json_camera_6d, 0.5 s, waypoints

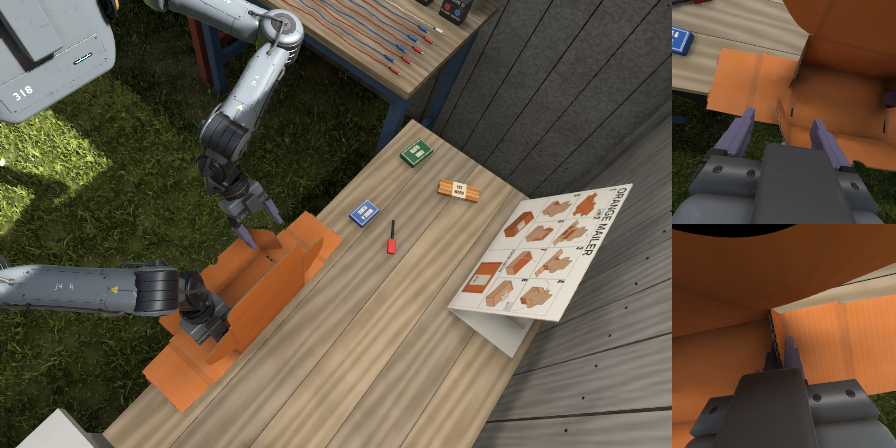R -255 262 970, 20 65 73, -65 65 -40, 6. L -176 16 1030, 38 72 58, -63 66 -41, 80. Base. Camera 1025, 10 -45 -89
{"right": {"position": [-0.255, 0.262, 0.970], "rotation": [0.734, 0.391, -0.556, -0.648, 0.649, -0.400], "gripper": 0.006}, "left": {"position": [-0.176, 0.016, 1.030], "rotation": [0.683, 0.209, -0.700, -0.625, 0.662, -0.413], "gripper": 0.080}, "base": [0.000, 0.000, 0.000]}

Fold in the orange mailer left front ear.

{"right": {"position": [-0.259, 0.265, 0.979], "rotation": [0.731, 0.380, -0.567, -0.648, 0.648, -0.401], "gripper": 0.000}, "left": {"position": [-0.150, 0.070, 1.067], "rotation": [0.676, 0.194, -0.711, -0.624, 0.664, -0.413], "gripper": 0.056}, "base": [0.000, 0.000, 0.000]}
